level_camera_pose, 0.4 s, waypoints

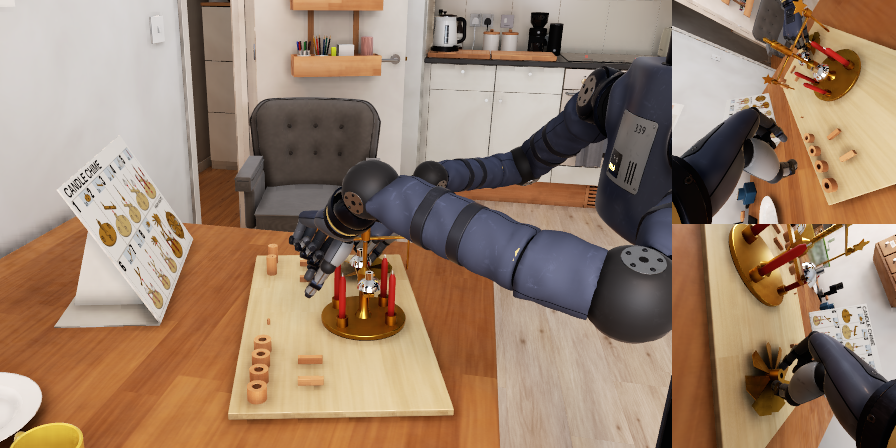R 70 552 1267, -37 89 25, -67 -7 -74, 9, tips 15 28 124, 16 61 125, 7 43 72, -10 40 63, -21 39 57. L -32 407 860, -43 90 3, 7 7 -100, 19, tips 15 -23 125, 15 -70 126, 7 -43 74, -10 -40 66, -21 -39 60. Base. Camera 592, 0 35 94, 100 -1 0
R518638567463589525433493426009t500500500i500500500m500500500r500500500l500500500 L492602465457590503507507400019t500500500i500500500m500500500r500500500l500500500 B500500500

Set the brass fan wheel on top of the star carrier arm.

R517636567463589525433493426000t500508498i501493498m500500494r500500496l500501496
